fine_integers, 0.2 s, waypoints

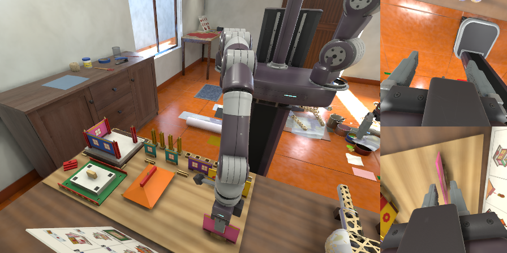R 582 -38 825, 4 0 -100, 100 0 4, 26. L 165 376 983, 1 1 -100, 0 -100 -1, 94. Base. Camera 892 -6 1384, -75 -33 -58, -41 91 1
58165,-3849,82474,22045,21984,434,2598,16544,37578,98267,-31347,21,-116,9400,0,0,0

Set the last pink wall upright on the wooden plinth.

58166,-3860,82325,22034,21972,499,2598,16525,37560,98272,-31338,17,-117,9400,1,5,-1
